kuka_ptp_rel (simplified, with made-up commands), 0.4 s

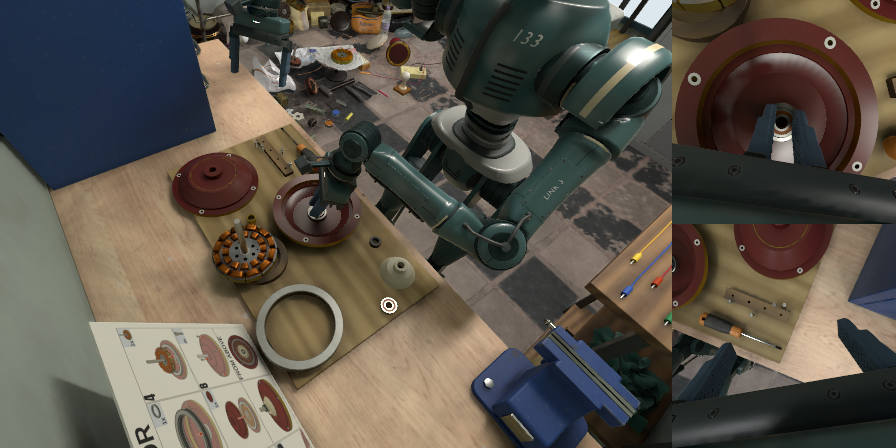R joints 70 76 -57 113 -89 84 1, 444 -332 192, 29 20 -94, 57 -82 0, 110. L joints 53 11 -64 95 -139 90 37, 476 -36 43, 31 -19 -93, -52 -85 0, 19. Torso joints 438. Base. Camera 750 355 667, -38 -43 -82, -82 57 8

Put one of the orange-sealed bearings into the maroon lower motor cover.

R: PTP_REL {A1 0.07, A2 0.61, A3 0.18, A4 0.96, A5 0.18, A6 -0.08, A7 0.42}
L: PTP_REL {A1 2.40, A2 -0.02, A3 1.55, A4 2.84, A5 1.94, A6 3.83, A7 1.16}
L: GRIP(43.8)
SET_base({forward 0.2, left -0.3, turn_left -0.01})
